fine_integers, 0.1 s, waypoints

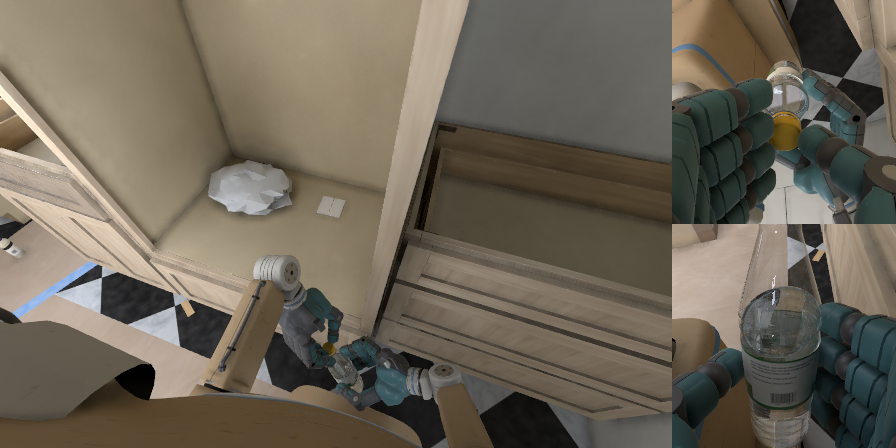R 274 50 14, -8 85 -52, 99 0 -15, 55, tips 0 -45 180, 43 36 183, 14 36 183, -14 36 183, -43 36 183. L 289 128 144, -14 -41 -90, 90 -42 5, 19, tips 0 26 180, 43 -19 183, 14 -19 183, -14 -19 183, -43 -19 183. Camera 93 26 906, 59 21 -78, 34 -94 0
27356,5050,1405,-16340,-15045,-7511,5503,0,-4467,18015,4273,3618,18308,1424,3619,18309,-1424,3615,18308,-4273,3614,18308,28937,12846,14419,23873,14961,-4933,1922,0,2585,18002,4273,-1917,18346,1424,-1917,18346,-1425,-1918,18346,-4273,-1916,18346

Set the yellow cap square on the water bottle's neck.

27396,5102,1473,-16339,-15031,-7510,3997,0,-2423,17650,4273,2812,18110,1424,2813,18110,-1424,2719,18174,-4273,2643,18078,28815,12590,14019,23931,14840,-4848,305,0,2104,17857,4273,-1658,18280,1424,-1657,18279,-1424,-1778,18332,-4273,-1657,18279
